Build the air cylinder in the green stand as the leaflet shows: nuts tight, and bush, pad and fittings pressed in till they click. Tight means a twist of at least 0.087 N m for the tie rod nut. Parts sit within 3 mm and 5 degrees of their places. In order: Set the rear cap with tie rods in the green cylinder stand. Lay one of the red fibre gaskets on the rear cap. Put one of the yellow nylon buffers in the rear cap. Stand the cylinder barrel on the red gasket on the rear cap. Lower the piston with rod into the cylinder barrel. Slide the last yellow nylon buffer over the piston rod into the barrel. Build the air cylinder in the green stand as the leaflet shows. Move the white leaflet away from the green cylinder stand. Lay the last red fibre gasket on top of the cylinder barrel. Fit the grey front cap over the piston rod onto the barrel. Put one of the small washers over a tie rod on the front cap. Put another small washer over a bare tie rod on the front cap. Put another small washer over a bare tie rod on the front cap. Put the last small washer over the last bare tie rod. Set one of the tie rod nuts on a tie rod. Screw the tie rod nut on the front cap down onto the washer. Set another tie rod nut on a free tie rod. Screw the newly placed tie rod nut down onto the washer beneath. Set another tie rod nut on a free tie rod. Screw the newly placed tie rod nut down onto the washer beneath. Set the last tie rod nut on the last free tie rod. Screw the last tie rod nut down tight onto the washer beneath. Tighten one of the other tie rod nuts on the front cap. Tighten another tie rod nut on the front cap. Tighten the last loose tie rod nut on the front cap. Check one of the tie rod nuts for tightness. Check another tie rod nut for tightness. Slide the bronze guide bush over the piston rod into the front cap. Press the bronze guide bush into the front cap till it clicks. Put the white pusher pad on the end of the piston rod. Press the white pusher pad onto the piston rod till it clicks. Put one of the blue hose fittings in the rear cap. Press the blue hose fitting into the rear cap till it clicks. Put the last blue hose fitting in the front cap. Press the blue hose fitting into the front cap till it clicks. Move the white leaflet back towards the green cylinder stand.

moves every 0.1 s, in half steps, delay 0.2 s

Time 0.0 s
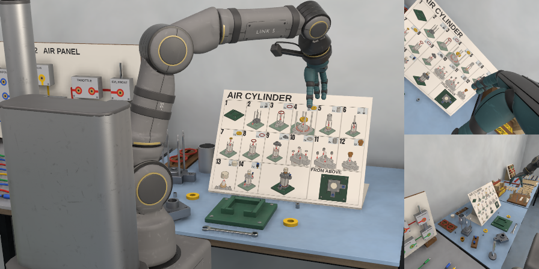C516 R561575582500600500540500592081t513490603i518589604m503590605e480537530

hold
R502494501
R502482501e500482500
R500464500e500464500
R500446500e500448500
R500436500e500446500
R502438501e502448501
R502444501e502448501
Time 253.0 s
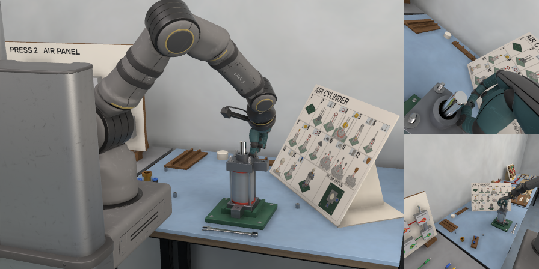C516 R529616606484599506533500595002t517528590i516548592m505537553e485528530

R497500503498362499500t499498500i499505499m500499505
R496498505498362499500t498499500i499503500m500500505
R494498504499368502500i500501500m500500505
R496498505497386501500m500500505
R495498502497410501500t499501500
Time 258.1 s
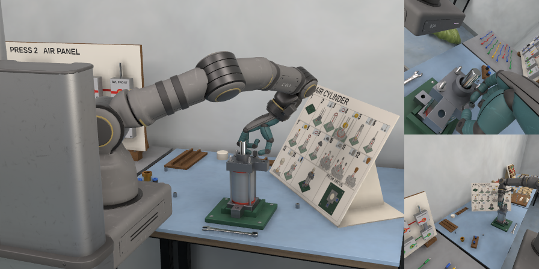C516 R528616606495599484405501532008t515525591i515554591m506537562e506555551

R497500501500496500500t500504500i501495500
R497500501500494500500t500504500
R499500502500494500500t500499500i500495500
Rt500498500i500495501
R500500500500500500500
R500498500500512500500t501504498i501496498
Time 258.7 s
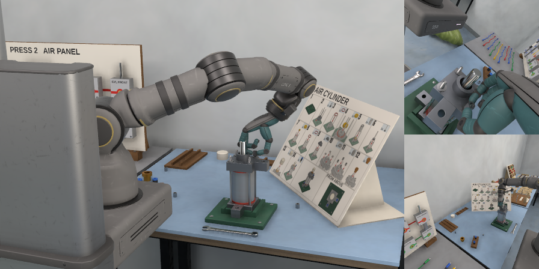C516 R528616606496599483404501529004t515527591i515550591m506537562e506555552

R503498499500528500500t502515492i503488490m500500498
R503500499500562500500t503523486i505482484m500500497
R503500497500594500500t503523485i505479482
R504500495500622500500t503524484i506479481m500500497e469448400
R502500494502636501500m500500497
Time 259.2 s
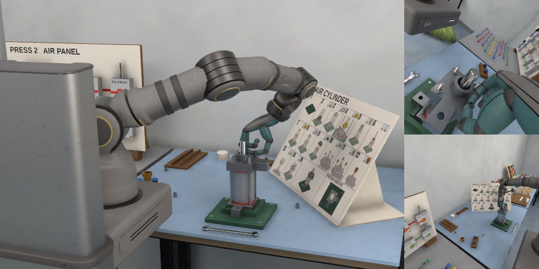C516 R528616607494599484407501537002t515528590i516547592m506537561e506553549

R502500494502640501500
R501500494502640501500m500500497
R501500494500634500500
R500500496500624500500
R497500497500598500500m500500498
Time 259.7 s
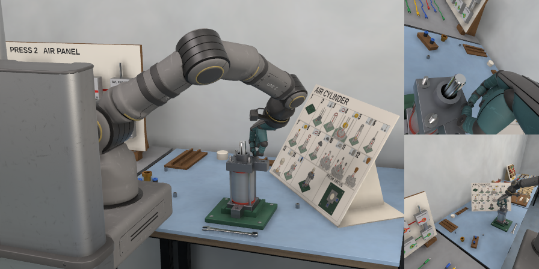C516 R529616606484599497482500598001t517529590i515547592m506537557e495539530

R496500498502570501500
R497500501500540500500
R497500501500518500500i506478480m500501498
hold
hold
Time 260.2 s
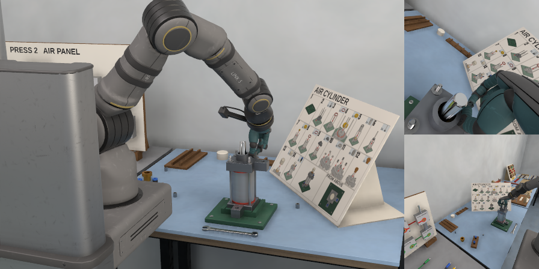C516 R529616606485599508546500589000t517529590i515547592m506537554e482525531

hold
R497498501500496500500t500513492i503487491
R497500501500486500500t500501500i500499500
R497500501500460500500t500499500i500501500
R497500501499428502500t500498500i500502500
R499500502497398501500t500497500i500502500
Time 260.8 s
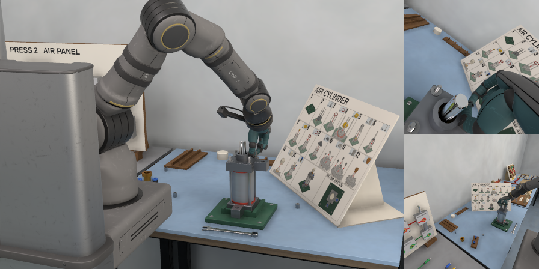C516 R529616606486599509549499587001t516529590i515547592m506538552e482525531

R499502502498378499500t500497500i500502500
R498502504500368500500t499497500i499505499m500499504
R496500505500364500500m500499505
R496498505499364502500t499499500
R496498505497368501500t499500500i500501500m499500505
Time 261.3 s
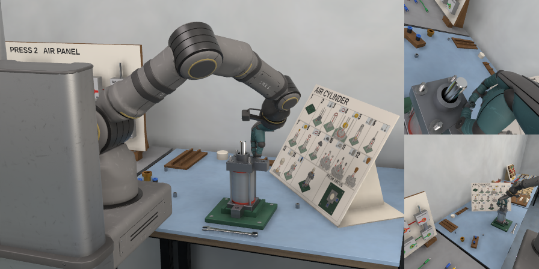C516 R528616606484599496479500598007t516526590i515551592m506538553e496540530

R496498505497386501500i500499500m499500505
R497498503498410499500
R496498500498444499500m500500502
Rm500500501
Rm500500501
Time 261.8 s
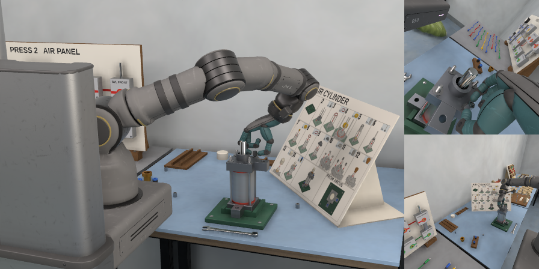C516 R528616606493599485410500543008t515525590i515554592m505537561e506554548

hold
hold
R501500503500498500500t500504500i501495500
R501500503500496500500
R501500503500494500500t500504500i501495500
R499500502500494500500t499498500i500495500
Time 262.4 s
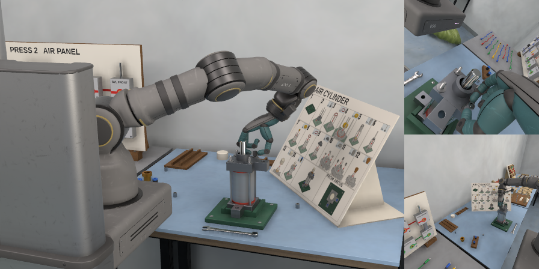C516 R528616606495598483405501532007t515525590i515553592m505537562e506554551

Ri500495500
R500500500500500500500t501508496i502492495m500500499
R501500498500512500500t503519489i504484487m500500497
R503498499500528500500t503520488i504483486
R503498499500562500500i503482486m500500497e495484446
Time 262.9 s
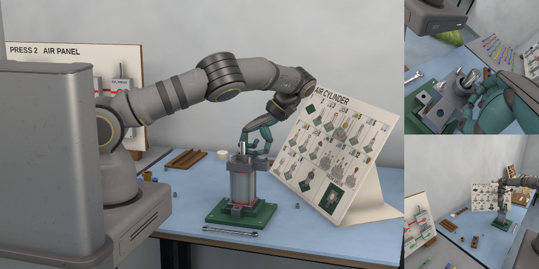C516 R528616607495599483404500529002t514527590i516547592m505537561e506555552

R503498497500594500500t503521486i505481484m500500497
R504500495500622500500t502523484i505479482
R502500494500636500500m500500497
R502500494502640501500t502525482i506476480
R501500494502640501500m500500498
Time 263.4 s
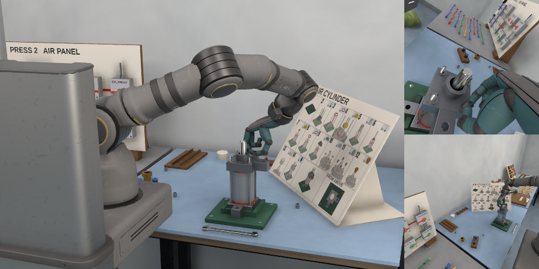C516 R528616607487599488436501576001t516529590i516547591m505537557e504550541

R501500494502634501500m500500498
R498500495500624500500
R497500497500598500500
R496500498500570500500t502525481i506476478m500501499
R497500501500540500500
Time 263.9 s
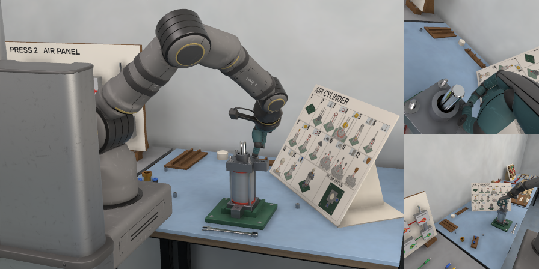C516 R529616606484599505528500596000t516529591i515547592m505537554e488532528

R497500501
hold
hold
R497500501500496500500t501520487i504480485
R497500501500488500500t500507496i501492496
R497502501500460500500t500499500i500501500
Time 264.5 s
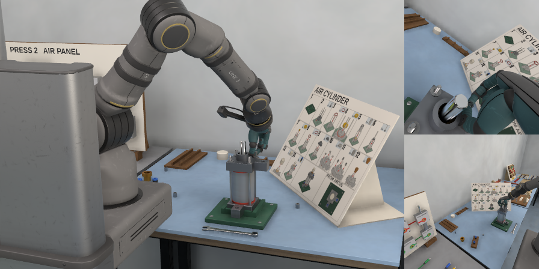C516 R529616606486599509550500586001t516529591i515547592m505538553e481525531

R497502501499430502500t500498500
R499502502497398501500t500498500i500502500
R499500502498378499500t500497500i500502500
R498500504498368499500t500495500i499506499m500500501
R496500505500362500500t499496500m500499504
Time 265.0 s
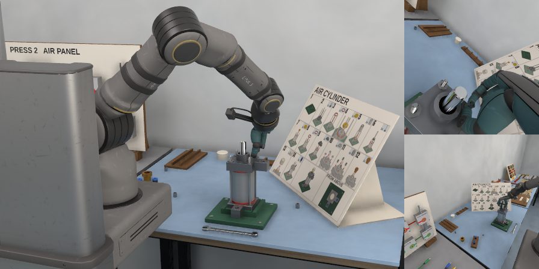C516 R529616606484599505526500597003t516528591i515549593m505538553e489532528

R496500505499364502500t499499500m500500505
R496500505499368502500i500500499m500500505
R496498505497386501500m500500505
R495498502497410501500i500499500m500499504
R496498500498444499500t500501500
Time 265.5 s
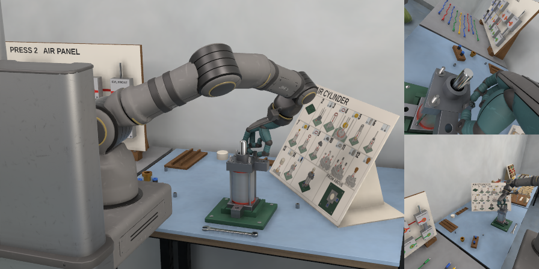C516 R528616606489599488427500568009t515524591i514555592m505537558e504550541

hold
Rm500500501
R499498502
hold
Rt500502500i501497500
